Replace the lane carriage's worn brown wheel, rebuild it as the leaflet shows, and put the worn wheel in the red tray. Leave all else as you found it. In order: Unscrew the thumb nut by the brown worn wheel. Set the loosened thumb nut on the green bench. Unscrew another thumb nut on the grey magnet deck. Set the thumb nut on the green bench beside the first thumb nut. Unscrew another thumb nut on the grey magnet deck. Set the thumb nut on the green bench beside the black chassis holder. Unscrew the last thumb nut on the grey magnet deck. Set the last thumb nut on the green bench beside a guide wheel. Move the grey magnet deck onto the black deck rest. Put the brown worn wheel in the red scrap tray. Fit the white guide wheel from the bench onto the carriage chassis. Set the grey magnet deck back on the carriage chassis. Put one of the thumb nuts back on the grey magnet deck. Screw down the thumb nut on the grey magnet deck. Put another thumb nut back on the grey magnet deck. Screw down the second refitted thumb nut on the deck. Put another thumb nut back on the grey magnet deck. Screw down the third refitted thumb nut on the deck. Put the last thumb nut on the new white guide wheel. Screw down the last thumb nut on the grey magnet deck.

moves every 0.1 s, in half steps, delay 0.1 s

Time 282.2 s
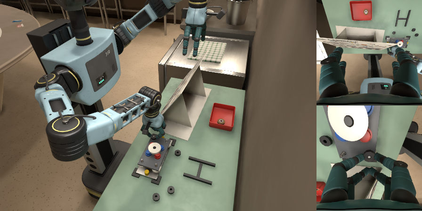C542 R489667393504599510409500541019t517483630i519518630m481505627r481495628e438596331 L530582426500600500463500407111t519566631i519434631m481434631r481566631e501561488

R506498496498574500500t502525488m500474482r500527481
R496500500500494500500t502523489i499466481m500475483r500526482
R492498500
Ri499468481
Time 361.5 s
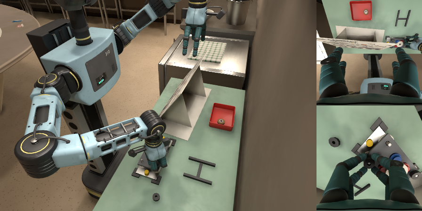C542 R490667354500600500442499582008t519488631i519512631m481512631r481488631e421602324 L530582426500600500463500407111t519566631i519434631m481434631r481566631e501561488

R500498502500336500500
R500498502500336498500
R500498502500342498500
R498500502500382498500
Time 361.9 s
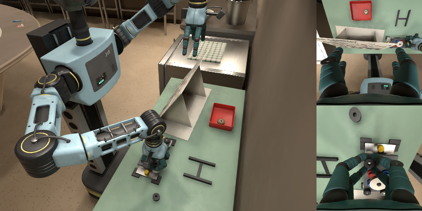C542 R490667354500600500400499509008t519488631i519512631m481512631r481488631e421602324 L530582426500600500463500407111t519566631i519434631m481434631r481566631e500561488

hold
hold
hold
hold
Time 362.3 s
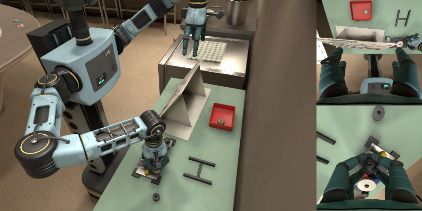C542 R490667354500600500402500479008t519488631i519512631m481512631r481488631e421602324 L530582426500600500463500407111t519566631i519434631m481434631r481566631e500561488

hold
R498498502498512500500t500505500i500495500m500495500r500505500
R498498502498530500500e506492502 Le500504496
R500498504500570500500t500505500i500495500m500495500r500505500
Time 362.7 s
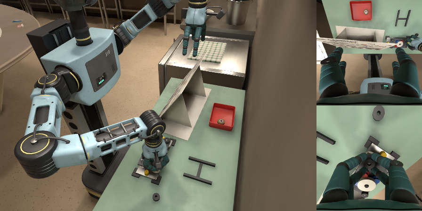C542 R490667354500600500401500484002t519491631i519509631m481509631r481491631e421602324 L530582426500600500463500407111t519566631i519434631m481434631r481566631e500561488

R500498502500610500500t500505500i500495500m500495500r500505500
R500498502500642500500t500505498i500493497m500493497r500507497
R498498502500656500500t500510495i500486493m500486493r500514493e502502502
R498498504500662500500t500513493i500480489m500480489r500520489
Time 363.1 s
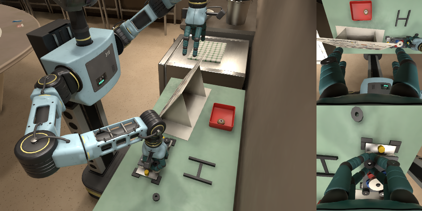C542 R490667354500600500411500546000t519494631i519506631m481507631r481494631e421602324 L530582426500600500463500407111t519566631i519434631m481434631r481566631e500562487

R498498504500664500500
R498498504500666500500r500518490e504500500
R500498502500666500500i500482490
R500498502500666500500
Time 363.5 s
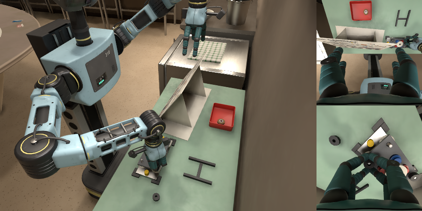C542 R490667354500600500478500597000t519494631i519505631m481506631r481495630e421602323 L530582426500600500463500407111t519566631i519434631m481434631r481566631e500561488

R500498502500666500500e506498500
R500498504500666500500
R500498504500666500500
R500496504500666500500e504498500
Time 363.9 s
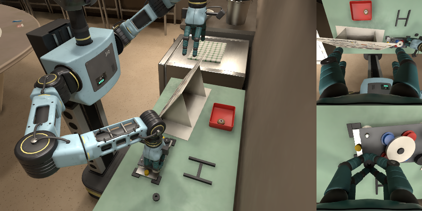C542 R490667354500600500561500579000t519494631i519505631m481506631r481495630e421602324 L530582426500600500463500407111t519566631i519434631m481434631r481566631e501561488

R498496502500666500500
R498496502500666500500
R498498502500666500500e504500500
R498498504500668500500
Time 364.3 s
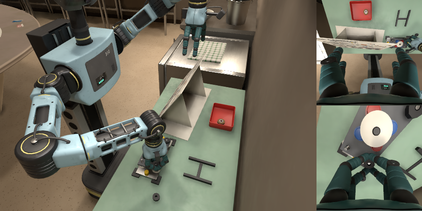C542 R490667354500600500600500504000t519494631i519505631m481506631r481495630e421602324 L530582426500600500463500407111t519566631i519434631m481434631r481566631e501561488

R498498504498668500500
R500496504498666500500e504500500
R500496504498666500500
R500496504500666498500
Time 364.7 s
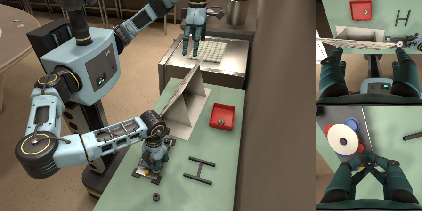C542 R490667354499600500567500426000t519494631i519505631m481506631r481495630e421602324 L530582426500600500463500407111t519566631i519434631m481434631r481566631e501561488

R498496504500666498500e502500500
R498496502500666498500
R500496502500666500500
R500496504500666500500e506498500
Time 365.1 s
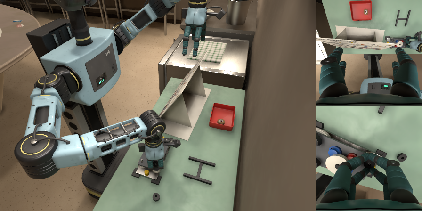C542 R490667354500600500485500401000t519494631i519505631m481506631r481495630e421603323 L530582426500600500463500407111t519566631i519434631m481434631r481566631e501561488

R500496504498658500500
R500496504498618500500
hold
hold
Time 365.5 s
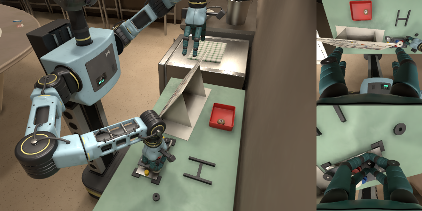C542 R490667354500600500426500433000t519495630i519505631m481506631r481495630e421602324 L530582426500600500463500407111t519566631i519434631m481434631r481566631e500561488

hold
R498496502500504500500
hold
hold
